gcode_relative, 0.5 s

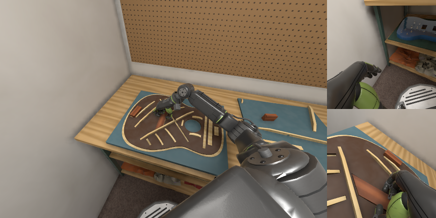R 496 -255 888, -7 7 -100, 71 70 0, 18, tips 17 24 107, 17 69 108, 6 44 68, -10 42 60, -22 40 54. L 146 220 773, -8 -38 -92, -98 -13 14, 96, tips 15 12 123, 21 -106 124, 4 -106 125, -13 -107 122, -28 -104 102. Base. Head -29 46. Camera 91 -39 1432, 61 -33 -72, -48 -88 0

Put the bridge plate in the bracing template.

T1 G91 G1 X-0.7 Y0.4 Z-0.2 A0.0 B0.0 C0.0 S26.4
T1 M100 (thumb) -1.0 -8.2 1.3
T1 M100 (index) -1.1 9.8 1.2
T1 M100 (middle) 0.0 0.0 1.0
T1 M100 (ring) 0.0 -0.5 1.0
